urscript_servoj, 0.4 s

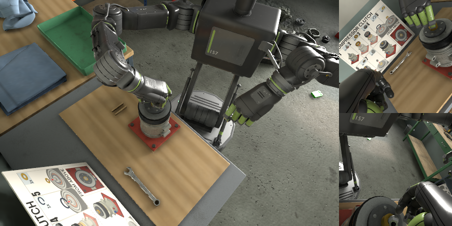R joints 107 40 -88 76 138 -98 -75, 454 -163 203, -1 2 -100, -51 86 2, 11, tips 17 28 107, 18 65 108, 6 44 74, -10 41 63, -22 40 58. L joints 121 46 -88 112 101 -71 31, 424 94 245, 0 -1 -100, -77 64 -1, 21, tips 16 -22 106, 17 -72 108, 6 -44 74, -10 -40 66, -21 -39 59. Torso joints 282. Camera 811 -13 799, -49 -13 -86, -37 93 7
servoj([1.8686, 0.6898, -1.5382, 1.3259, 2.4081, -1.7068, -1.3099]) # right
rq_move(225) # right
set_thumb([0.017, 0.028, 0.107]) # right
set_index([0.018, 0.065, 0.108]) # right
set_middle([0.006, 0.044, 0.074]) # right
set_ring([-0.010, 0.041, 0.063]) # right
set_little([-0.022, 0.040, 0.058]) # right
servoj([2.1161, 0.8077, -1.5374, 1.9617, 1.7691, -1.2381, 0.5439]) # left
rq_move(199) # left
set_thumb([0.016, -0.022, 0.106]) # left
set_index([0.017, -0.072, 0.108]) # left
set_middle([0.006, -0.044, 0.074]) # left
set_ring([-0.010, -0.040, 0.066]) # left
set_little([-0.021, -0.039, 0.059]) # left
set_torso([0.282])

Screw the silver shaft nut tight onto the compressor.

servoj([1.8646, 0.6931, -1.5379, 1.3305, 2.4057, -1.7040, -1.3115]) # right
set_thumb([0.017, 0.029, 0.107]) # right
set_middle([0.006, 0.044, 0.073]) # right
set_ring([-0.010, 0.041, 0.066]) # right
set_little([-0.021, 0.040, 0.059]) # right
rq_move(198) # left
set_thumb([0.016, -0.021, 0.106]) # left
set_index([0.017, -0.073, 0.108]) # left
set_middle([0.006, -0.044, 0.073]) # left
set_little([-0.022, -0.039, 0.059]) # left
